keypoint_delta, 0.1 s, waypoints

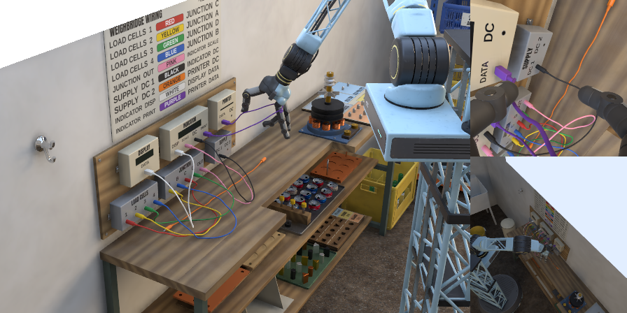R 84 985 2276, -48 85 20, 84 52 -17, 67, tips 0 -46 172, 30 124 157, 0 44 174, -30 131 151. Base. Camera 2041, 0 45 89, 100 -1 0

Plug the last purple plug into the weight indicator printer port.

R498492499502501498493498500t500500500i500500500m500500500r500504493 B500500500
